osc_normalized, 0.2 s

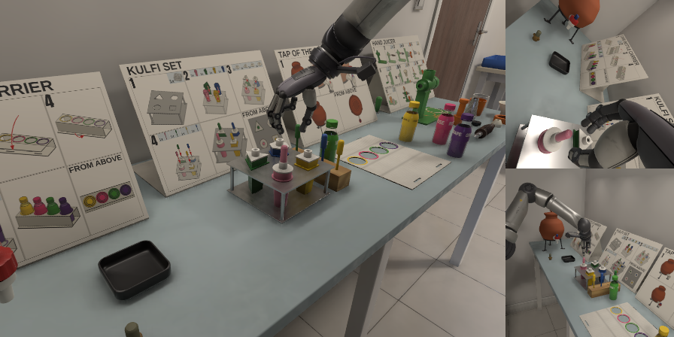R 479 -310 181, 2 -2 -100, 91 40 1, 31, tips 13 18 104, 20 61 105, 5 61 105, -9 35 52. Base. Camera 382 286 399, 25 -85 -46, -96 -29 2

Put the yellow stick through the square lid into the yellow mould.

[-0.174, -0.231, -0.079, 0.013, 0.003, 0.001, 0.23, 0.000, 0.000, 0.000, 0.000, 0.000, 0.000, 0.000, 0.000, 0.000, 0.000, -0.001, 0.006, 0.000, 0.000, 0.000]
